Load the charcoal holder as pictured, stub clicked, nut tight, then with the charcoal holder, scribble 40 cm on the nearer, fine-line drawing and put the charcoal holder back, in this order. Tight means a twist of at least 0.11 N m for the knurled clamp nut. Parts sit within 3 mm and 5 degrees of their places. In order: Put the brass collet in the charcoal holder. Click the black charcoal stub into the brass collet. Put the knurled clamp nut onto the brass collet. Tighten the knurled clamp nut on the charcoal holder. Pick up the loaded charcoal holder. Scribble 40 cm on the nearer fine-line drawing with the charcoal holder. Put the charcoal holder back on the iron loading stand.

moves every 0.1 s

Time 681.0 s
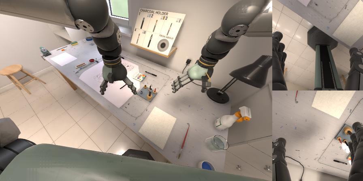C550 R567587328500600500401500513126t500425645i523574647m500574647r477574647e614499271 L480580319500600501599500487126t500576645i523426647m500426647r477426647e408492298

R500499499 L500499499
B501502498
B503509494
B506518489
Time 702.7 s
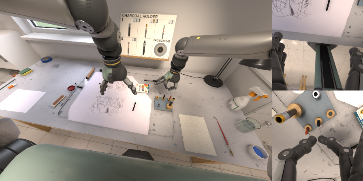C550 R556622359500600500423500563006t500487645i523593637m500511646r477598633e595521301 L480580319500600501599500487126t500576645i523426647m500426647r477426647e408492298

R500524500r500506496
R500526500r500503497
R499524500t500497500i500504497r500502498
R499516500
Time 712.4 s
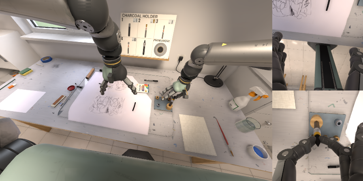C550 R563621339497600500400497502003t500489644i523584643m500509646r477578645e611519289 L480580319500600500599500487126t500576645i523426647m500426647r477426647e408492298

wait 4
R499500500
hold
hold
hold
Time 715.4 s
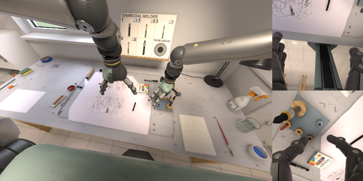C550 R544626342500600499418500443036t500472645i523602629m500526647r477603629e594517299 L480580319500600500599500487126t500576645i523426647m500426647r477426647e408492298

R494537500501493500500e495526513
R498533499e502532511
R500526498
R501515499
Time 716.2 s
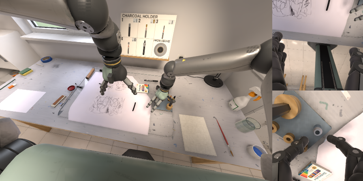C550 R543642343500600500422500438036t500472645i523602629m500526647r477603629e593530305 L480580319500600500599500487126t500576645i523426647m500426647r477426647e408492298

hold
R500501499
R500504499
R500511499
R501516499500500501500
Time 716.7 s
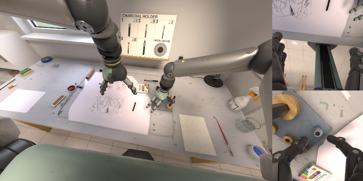C550 R543645343500600500422500438036t500472645i523602629m500526647r477603629e592531305 L480580319500600500599500487126t500576645i523426647m500426647r477426647e408492298

R501519499
R501518499t500501500m500498500
R499513498m500497499
R499506499t500505499i500498502m500491498r500498501
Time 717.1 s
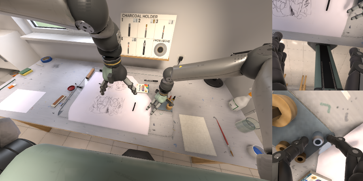C550 R543652342499600500422499438034t500473645i523602629m500525647r477603629e592536306 L480580319500600500599500487126t500576645i523426647m500426647r477426647e408492298

R500502499t500503500i500501500m500498500r500499500
Rt500503499i500499501m500496499
Rt500500501i500501499m500502501r500502498
Rt500502501m500498501r500502499
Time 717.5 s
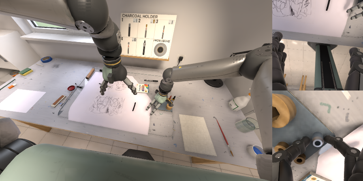C550 R543653342499600500422500438028t500476645i523601630m500521646r477602629e592537306 L480580319500600500599500487126t500576645i523426647m500426647r477426647e408492298

Rt500504501m500497501
Rt500505500i500501499m500495500
Rt500506500m500494500
Rt500506500m500494500
Rt500503499m500495498r500499501
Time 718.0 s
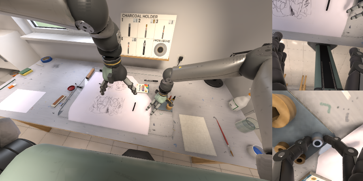C550 R543653342499600500422500438021t500480646i523601631m500518648r477603629e592537306 L480580319500600500599500487126t500576645i523426647m500426647r477426647e408492298

Rt500507497i500499501m500489495r500497503
Rt500510495i500496504m500483492r500493506
Ri500493506r500492506
Rt500511496i500492506r500493506
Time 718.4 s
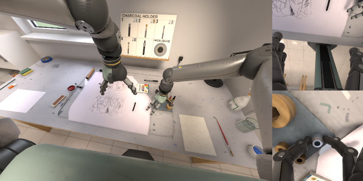C550 R543653342499600500422500438018t500480645i523597634m500516646r477597634e592537306 L480580319500600500599500487126t500576645i523426647m500426647r477426647e408492298

Ri500494505m500484494r500494505
Ri500494504r500493504
Ri500494504
R500497499
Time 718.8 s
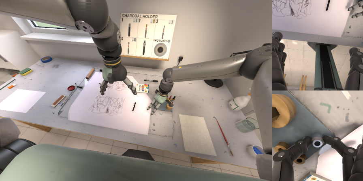C550 R543653342499600500422500438018t500480645i523590639m500517646r477587641e592537306 L480580319500600500599500487126t500576645i523426647m500426647r477426647e408492298

R500494499i500496503
R500485499500499500500
R501471499500497500500
R502459499500491500500i500502499e502471492
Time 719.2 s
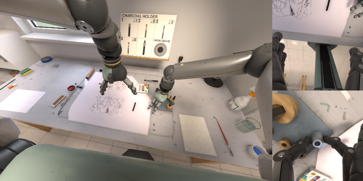C550 R543646342499600500423500436018t500480645i523586642m500517646r477583643e593533305 L480580319500600500599500487126t500576645i523426647m500426647r477426647e408492298

R504454498500483500500e501465489
R505451498500476500500
R507450498500471500500
R507451499500469500500
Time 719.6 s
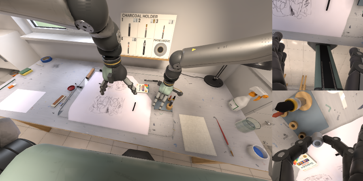C550 R545626342499600500448500414018t500481645i523587641m500517646r477583643e596517299 L480580319500600500599500487126t500576645i523426647m500426647r477426647e408492298

R508453498500469500500
R507461498500469500500
R507473498500468500500e503488490
R507486497500469499500e503495495
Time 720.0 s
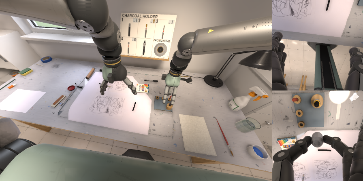C550 R549609342499600500493500400018t500481645i523587641m500517646r477583643e598507292 L480580319500600500599500487126t500576645i523426647m500426647r477426647e408492298

R507494498500469500500
R507498498500469500500e503501499
R507500498500469500500e506505500
R507500497500469500500
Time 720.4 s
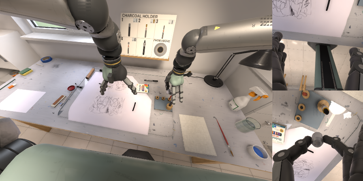C550 R552608341500600500539500408018t500481645i523587641m500517646r477583643e600507290 L480580319500600500599500487126t500576645i523426647m500426647r477426647e408492298

R508499497500469500500e505503498
R507499498500468500500e506506499
R507499498500469500500
R507499498501469500500
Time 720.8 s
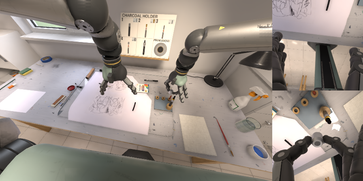C550 R555608340500600500577500436018t500481645i523587641m500517646r477583643e602507289 L480580319500600500599500487126t500576645i523426647m500426647r477426647e408492298

R507499497501469500500e506504499
R507499497500469500500e506505500
R507500497500469500500
R507500498500468500500e504502498
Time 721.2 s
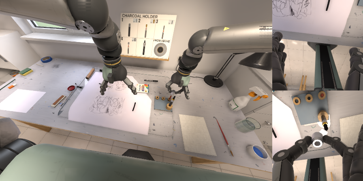C550 R558608340500600500597500478018t500481645i523587641m500517646r477583643e605508288 L480580319500600500599500487126t500576645i523426647m500426647r477426647e408492298

R507499498500468500500e506506499
R507499498500469500500
R507499497501469500500
R506501497501470500500
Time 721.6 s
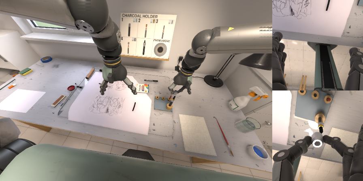C550 R561608339500600500597500525018t500481645i523587641m500517646r477583643e607508286 L480580319500600500599500487126t500576645i523426647m500426647r477426647e408492298

R506504498500473500500
R505505499500479500500
R502504499500487500500
R500502498500494500500
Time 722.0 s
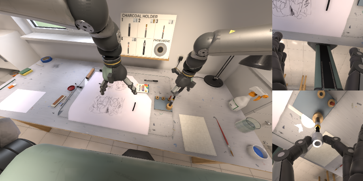C550 R563610339500600500584500554018t500481645i523587641m500517646r477583643e607508286 L480580319500600500599500487126t500576645i523426647m500426647r477426647e408492298

hold
R500499499
hold
hold
R500500499
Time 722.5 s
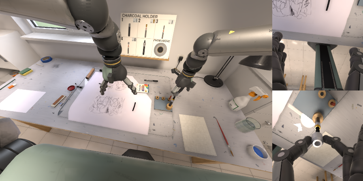C550 R563611339500600500584500555018t500481645i523587641m500517646r477583643e607508286 L480580319500600500599500487126t500576645i523426647m500426647r477426647e408492298

R500502499501500499500
R500502499501500498500
R499502499501500498500
R499503500
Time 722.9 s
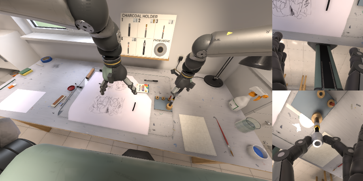C550 R563612339502600501583498555018t500481645i523587641m500517646r477583643e607508286 L480580319500600500599500487126t500576645i523426647m500426647r477426647e408492298

R500504500
R500505499
R500505499
R500504499
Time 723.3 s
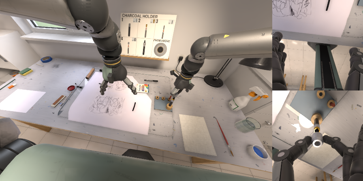C550 R563614339502600501583498555018t500481645i523587641m500517646r477583643e607510287 L480580319500600500599500487126t500576645i523426647m500426647r477426647e408492298

R500504499
R500504499
R500504499
R499504499e501508504
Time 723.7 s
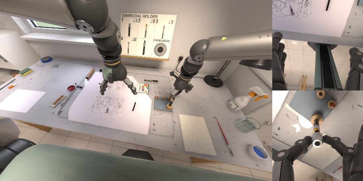C550 R563616339502600501583498555018t500481645i523587641m500517646r477583643e607511288 L480580319500600500599500487126t500576645i523426647m500426647r477426647e408492298

R499505498e503511504
R500505498e502509504
R500504499e500506504
R500504499
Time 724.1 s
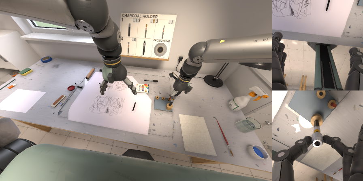C550 R563619339502600501584498555018t500481645i523587641m500517646r477583643e608514289 L480580319500600501599500487126t500576645i523426647m500426647r477426647e408492298

R500504499
R500504499
R500505499
R499505499
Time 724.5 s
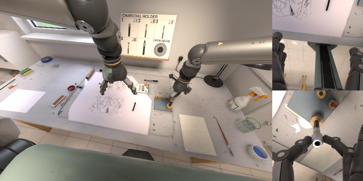C550 R563621339502600501584498555018t500481645i523587641m500517646r477583643e608516290 L480580319500600500599500487126t500576645i523426647m500426647r477426647e408492298

R499504499
R500504499
R500504499
R500504499
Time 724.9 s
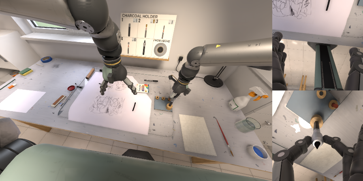C550 R563623339502600501584498555018t500481645i523587641m500517646r477583643e608517290 L480580319500600500599500487126t500576645i523426647m500426647r477426647e408492298

R499505499
R499505499
R500504499
R500503499
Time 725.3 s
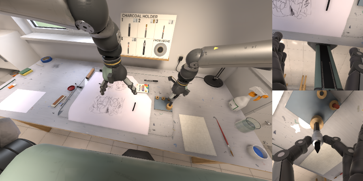C550 R563626339502600501583498555018t500481645i523587641m500517646r477583643e608518291 L480580319500600500599500487126t500576645i523426647m500426647r477426647e408492298

hold
R500499499
hold
hold
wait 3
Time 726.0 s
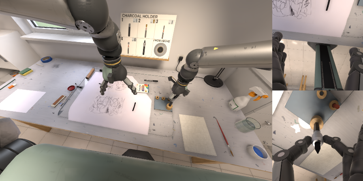C550 R563626339502600501583498555018t500481645i523587641m500517646r477583643e608518291 L480580319500600500599500487126t500576645i523426647m500426647r477426647e408492298

R500500499500505500500
R500500499500513500500
R500500499501525500500
R500500499501537500500
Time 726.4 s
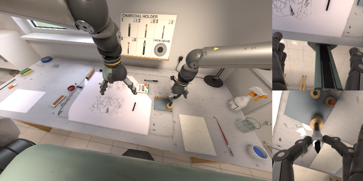C550 R563626339502600501595498530018t500481645i523587641m500517646r477583643e609520291 L480580319500600500599500487126t500576645i523426647m500426647r477426647e408492298

R500500499501546500500
R500500499501552500500
R500500499501554501500e503508501
R500500499501555501500
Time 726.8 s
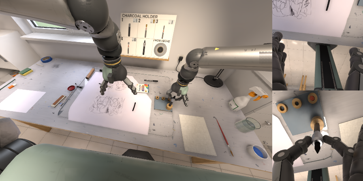C550 R563626339502600501589499455018t500481645i523587641m500517646r477583643e611524291 L480580319500600500599500487126t500576645i523426647m500426647r477426647e408492298

R500500499501555500500
R500500499501556500500
R500500499501555500500
R500500499501555500500e500505502
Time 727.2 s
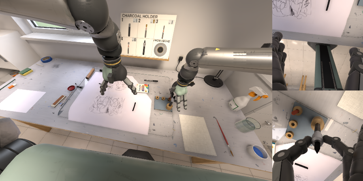C550 R563626339502600501527500404018t500481645i523587641m500517646r477583643e613528292 L480580319500600500599500487126t500576645i523426647m500426647r477426647e408492298

R499500499502555500500e497496501
R499500500502555500500
R500500500501556501500e501505501
R500500500501555501500e499499501
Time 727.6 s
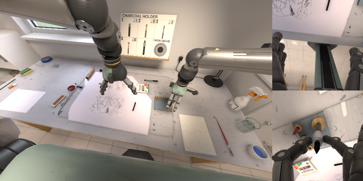C550 R563626339502600501446502416018t500481645i523587641m500517646r477583643e613528292 L480580319500600501599500487126t500576645i523426647m500426647r477426647e408492298

R500500499501555500500e498498501
R500500499501555500500
R500500499502556500500e500499500
R500500499502555500500e498496501
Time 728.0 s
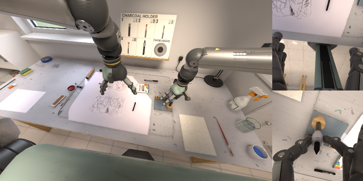C550 R563626339502600502402503482018t500481645i523587641m500517646r477583643e612528292 L480580319500600500599500487126t500576645i523426647m500426647r477426647e408492298

R500500499501555501500
R501500499501555501500e499502501
R501500499501556500500e497497501
R500500499501556500500
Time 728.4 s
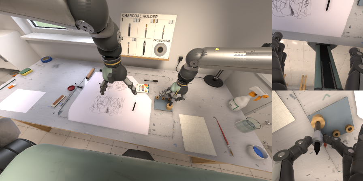C550 R563626339502600501421501561018t500481645i523587641m500517646r477583643e612527292 L480580319500600500599500487126t500576645i523426647m500426647r477426647e408492298

R500500499501556500500e500501501
R500500499501554501500e498497501
R500500499501549500500
R500500499501542500500t500508498m500487496r500504497
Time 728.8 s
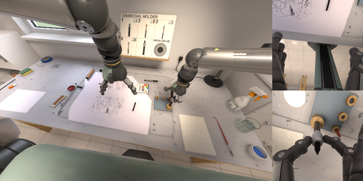C550 R563626339502600501485499599018t500481645i523587641m500517646r477583643e612528292 L480580319500600501599500487126t500576645i523426647m500426647r477426647e408492298

R500500499501531500500t500503499i500501500m500496499r500502499e502504500
R500500499501518500500t500499500m500501500r500501500
R500500499500503500500
R500500499500489500500t500499500
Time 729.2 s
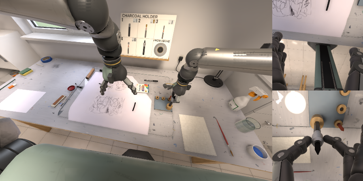C550 R563626339502600501504499600022t500479645i523587641m500518647r477584643e613529292 L480580319500600500599500487126t500576645i523426647m500426647r477426647e408492298

R500500499500475500500t500499500i500499501m500501500
R500499499499463500500t500497500i500502499m500504500r500503498e496494501
R499499499499454500500t500496500i500502499
R499499499499448499500t500497500i500504498r500505497
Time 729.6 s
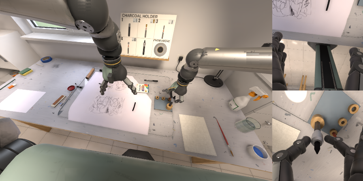C550 R563626339502600501448500585027t500476645i523589640m500522647r477586642e612527292 L480580319500600500599500487126t500576645i523426647m500426647r477426647e408492298

R499499499499445499500t500499500i500507495r500510493e495490501
R500499499499444500500i500509493r500510493
R500499499499445500500i500506495r500510493e495490500
R500499499499445499500i500504497
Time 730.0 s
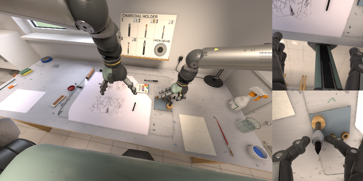C550 R563626339502600501402502519029t500476645i523595636m500522647r477596635e610523291 L480580319500600500599500487126t500576645i523426647m500426647r477426647e408492298

R499499500499445499500i500504496
R499499499499445500500r500505495e499500501
R500499499499445500500
R501500499499445499500i500505496r500503497e499501501
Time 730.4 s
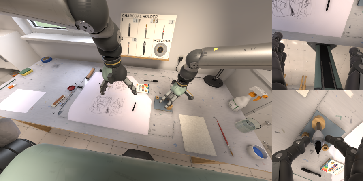C550 R563626339502600501420502440029t500476645i523595636m500522647r477601630e609521291 L480580319500600500599500487126t500576645i523426647m500426647r477426647e408492298

R500499499499445499500
R499499499499445500500i500504497
R499499499499444500500i500504496e501503501
R500499499499445499500i500503497
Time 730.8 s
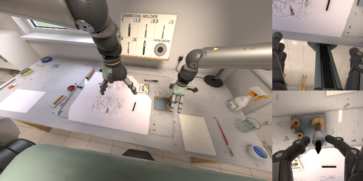C550 R563626339502600501490501400029t500476645i523599632m500522647r477602629e609521292 L480580319500600501599500487126t500576645i523426647m500426647r477426647e408492298

R500499499499445499500i500504497
R499499499499445500500e500503501
R499499499499445500500
R501500499499445500500e500501501
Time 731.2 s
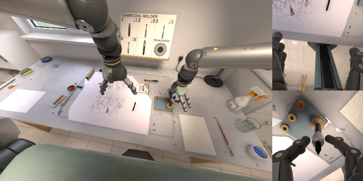C550 R563626339502600501567499425029t500476645i523602629m500522647r477602629e609521292 L480580319500600500599500487126t500576645i523426647m500426647r477426647e408492298

R500499499500445499500e501503501
R500500499499445499500
R500499499499445499500e499501501
R499498499499445500500
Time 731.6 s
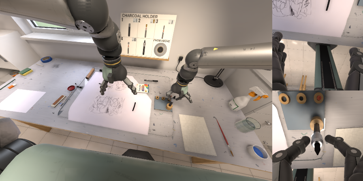C550 R563626339502600501600498498029t500476645i523603629m500522647r477602629e609521292 L480580319500600500599500487126t500576645i523426647m500426647r477426647e408492298

R500499499499450500500
R500499499499457500500t500502500m500498500r500501500
R499499499500470500500t500505500m500495500
R499500499500482500500
